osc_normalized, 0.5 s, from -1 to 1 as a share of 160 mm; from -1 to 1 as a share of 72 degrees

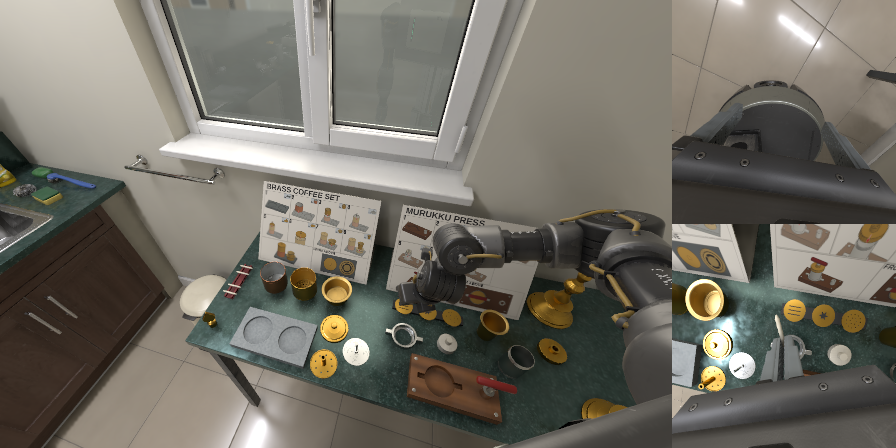R 471 -301 970, 37 -4 -93, -9 -100 0, 4. L 15 312 523, 11 -2 -99, 97 -21 11, 110. Base. Camera 131 -19 1624, 71 -16 -69, -22 -98 0

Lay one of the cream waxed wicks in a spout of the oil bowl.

[0.000, 0.000, 0.000, 0.000, 0.000, 0.000, 1.00, 0.000, 0.000, 0.000, 0.000, 0.000, 0.000, -1.00, -0.397, 0.056, -0.226]
